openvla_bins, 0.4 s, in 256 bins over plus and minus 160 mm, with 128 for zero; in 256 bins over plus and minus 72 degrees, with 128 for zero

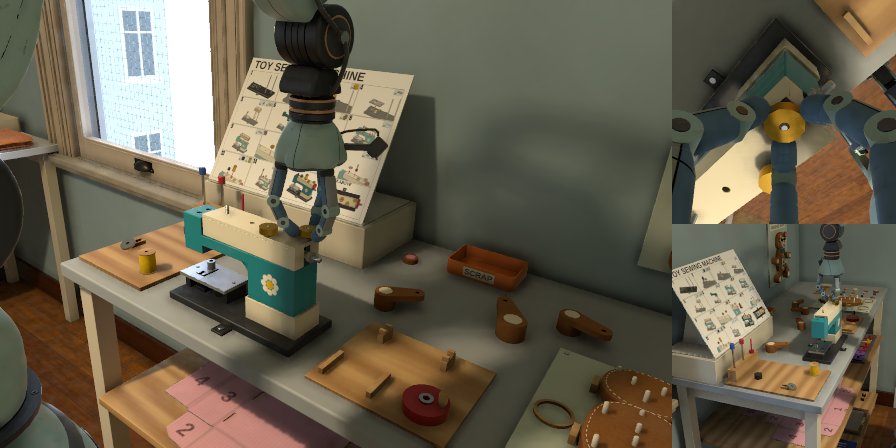R -38 4 723, -5 93 37, -40 32 -86, 23, tips 0 -19 147, 18 10 147, -17 10 147. Base. Camera 435, 5 -93 -37

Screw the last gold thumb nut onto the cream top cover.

126 130 125 128 123 126 9 128 146 117 107 115 112 148 116 112 128 128 128
